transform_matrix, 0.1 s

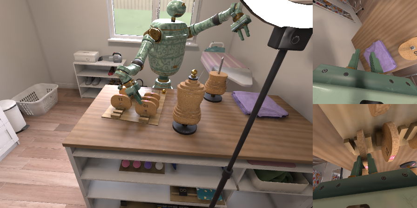R 451 -634 914, 41 32 -85, -63 78 -1, 15. L 697 18 1286, 66 -27 -70, -71 7 -70, 29. Base. Camera 1149 -1145 1443, -62 57 -53, 66 75 5
right matrix: -0.661 -0.625 0.415 0.451 -0.537 0.781 0.320 -0.634 -0.524 -0.011 -0.852 0.914; gripper: 0.015
left matrix: -0.242 -0.708 0.664 0.697 -0.959 0.073 -0.272 0.018 0.144 -0.703 -0.697 1.286; gripper: 0.029
base: 0.000 0.000 0.000

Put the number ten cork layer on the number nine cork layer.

right matrix: -0.661 -0.625 0.417 0.451 -0.537 0.781 0.320 -0.634 -0.525 -0.012 -0.851 0.917; gripper: 0.007
left matrix: -0.242 -0.708 0.663 0.697 -0.959 0.073 -0.272 0.019 0.144 -0.702 -0.697 1.286
